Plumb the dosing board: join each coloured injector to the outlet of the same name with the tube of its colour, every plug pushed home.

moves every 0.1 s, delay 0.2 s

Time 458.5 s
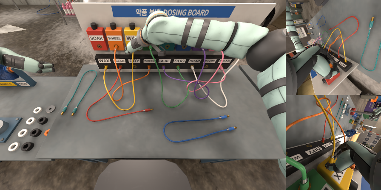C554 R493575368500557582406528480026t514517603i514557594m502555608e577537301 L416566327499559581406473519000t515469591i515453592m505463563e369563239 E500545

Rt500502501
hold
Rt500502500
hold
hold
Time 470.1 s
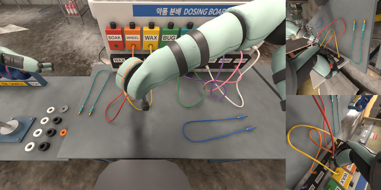C554 R503580324554559560417528548006t515535603i515554593m503553607e566518297 L416566327499559581406473519000t515469591i515453592m505463563e369563238 E500545

R460484527501480501500
R461486529501480501500
R465492533500480501500
R471499537500480501500
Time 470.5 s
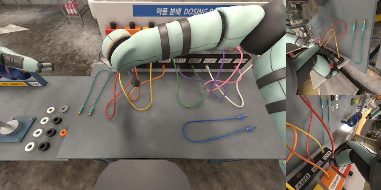C554 R484573337534559573406527521006t515535603i515554593m503553607e563525300 L416566327499559581406473519000t515469591i515453592m505463563e369563238 E500545

R485506536501483501500
R497511532501487501500
R502509525
R502503517501497501500
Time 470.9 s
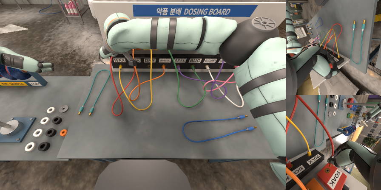C554 R471573354510559580404527492006t515535603i515554593m503553607e559533302 L416566327499559581406473519000t515469591i515453592m505463563e369563238 E500545

R501500507
R500500501500500500500
hold
hold
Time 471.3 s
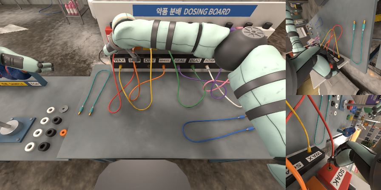C554 R471575361506559581404527488006t515535603i515554593m503553607e558538303 L416566327499559581406473519000t515469591i515453592m505463563e369563238 E500545

hold
hold
R504496501499498500500
R505495503498496500500
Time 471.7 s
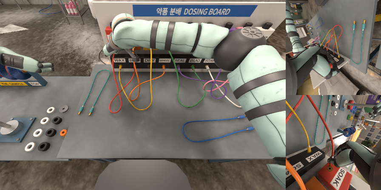C554 R471575361506559580404527488006t515535603i515554593m503553607e557538303 L416566327499559581406473519000t515469591i515453592m505463563e369563238 E500545

R504496503499497500500
R502497503
R501498503
R500499502
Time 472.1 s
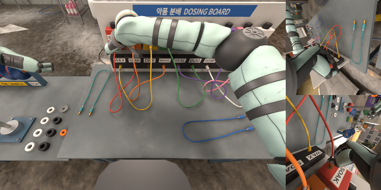C554 R472574362503560580405527484006t515535603i515554593m503553607e558538303 L416566327499559581406473519000t515469591i515453592m505463563e369563238 E500545

R501498502
R502498503
R502498502
hold
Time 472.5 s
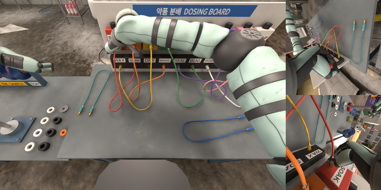C554 R472574364503560580405527484006t515535603i515554593m503554607e558538303 L416566327499559581406473519000t515469591i515453592m505463563e369563238 E500545

hold
hold
hold
R502499502
R502499504
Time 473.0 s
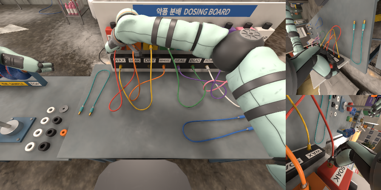C554 R472574365503560580405527484006t515535603i515554593m504554607e557539303 L416566327499559581406473519000t515469591i515453592m505463563e369563239 E500545

R502500506
R503500507
R504501509t503528483
R504501508t502528483
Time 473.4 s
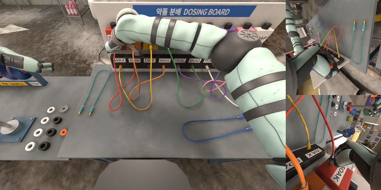C554 R472574366503560580405527483006t515536603i515554593m504553607e557539303 L416566327499559581406473519000t515469591i515453592m505463563e369563239 E500545

R505501508t501528483
R506502510t500528483i500494499
R506502512t499528483
R506502513500501500500
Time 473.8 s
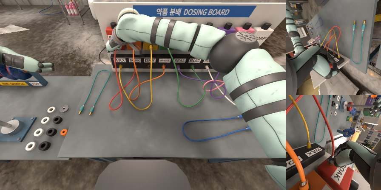C554 R472574368503560580405527483005t516536603i515554592m504553606e556540304 L416566327499559581406473519000t515469591i515453592m505463563e369563240 E500545

R506503513
hold
R506501509
hold
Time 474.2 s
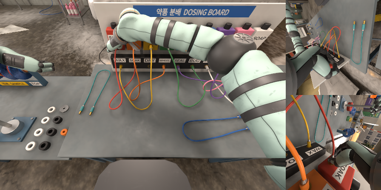C554 R472575370502560580405526482005t515537603i515556592m503555607e556541304 L416566328499559581406473519000t515469591i515453592m505463563e369563240 E500545

hold
R505501506
R505500502
R504500500
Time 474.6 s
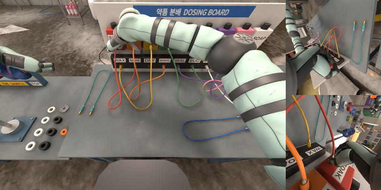C554 R472574370502560580405526482005t515538603i515556592m503555607e556541304 L416566327499559581406473519000t515469591i515453592m505463563e370563240 E500545

R503500498
R503499497
R503499498t503526484
hold
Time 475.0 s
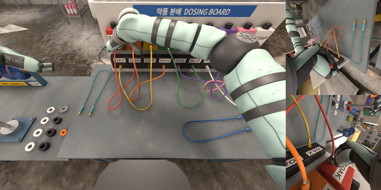C554 R473574368502560580405526483006t514538603i515556593m503556607e557540303 L417566327499559581406473519000t515469591i515453592m505463563e369563239 E500545

hold
Rt500509495i500499500m500499500
Rt498479501
Rt500477501m500499500
Rt502475501i500499500
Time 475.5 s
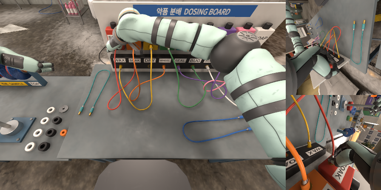C554 R473574368503560580405526483006t515538603i515556593m503556608e557540303 L417566327499559581406473519000t515469591i515453592m505463563e369563238 E500545

Rt500485500
Rt499494500
Rt498500500
Rt499503500
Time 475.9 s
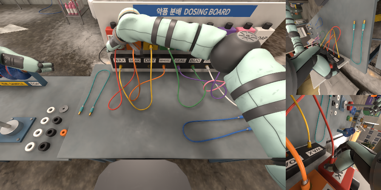C554 R473574368503560580405526483031t515513604i515557593m503557608e557540303 L416566327499559581406473519000t515469591i515453592m505463563e369563238 E500545

hold
hold
R503488493t499490498i500497498m502480478
R503477484t499488495m503480455e505483498
R503472469t499490494e511475496
